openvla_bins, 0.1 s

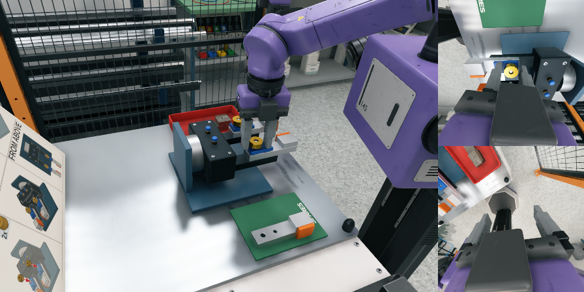R 141 -293 833, -5 79 61, -4 -61 79, 94. L 80 -11 654, -4 79 61, -99 6 -15, 38. Base. Camera 502, 5 -79 -61

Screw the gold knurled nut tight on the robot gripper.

128 128 128 128 128 128 255 128 128 128 127 143 139 58 128 128 128
